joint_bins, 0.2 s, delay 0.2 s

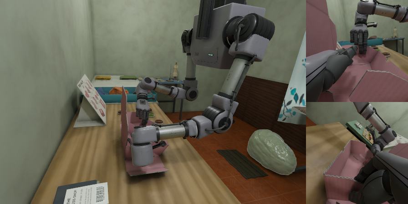R joints -9 -3 117 45 -96 -78, 345 -110 848, 11 20 -97, 7 98 21, 2, tips 15 36 125, 21 54 125, 5 53 126, -11 40 66, -27 38 60. L joints 12 3 77 69 -102 -62, 372 84 812, -45 -46 -76, -26 89 -38, 29, tips 55 -104 74, 30 -143 97, 5 -153 102, -20 -145 97, -44 -122 85. Torso joints 678. Base. Camera 564 726 1256, -29 -91 -31, -96 29 6

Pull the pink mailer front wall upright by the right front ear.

144 130 104 133 121 134 0 129 138 124 128 123 126 128 124 125 128 128 127 128 128 127 128 128 128 128 128 128 77 128 128 128 128 128 128 128 128 128 128 128 128 128 128 128 128 128 128 128
